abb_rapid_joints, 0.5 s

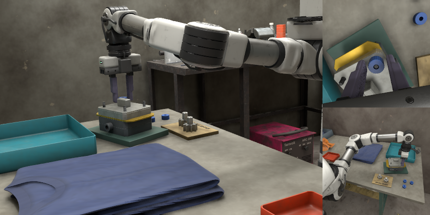R joints -34 99 80 96 79 99 3, 743 -134 99, 0 -1 -100, -92 -40 0, 34. Torso joints 583. Base. Camera 696 1056 328, -5 -97 -22, -100 6 -6
MoveAbsJ [-34.0,99.5,79.7,95.7,79.4,98.5,3.0], vmax, fine, tool0;
g_MoveTo 33.7;
Set_torso [583.1];
Set_base [0.0,0.0,0.0];

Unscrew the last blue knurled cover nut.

MoveAbsJ [-33.7,98.8,79.0,95.5,80.0,99.6,65.7], vmax, fine, tool0;
Set_torso [581.9];
Set_base [-0.1,0.2,0.0];
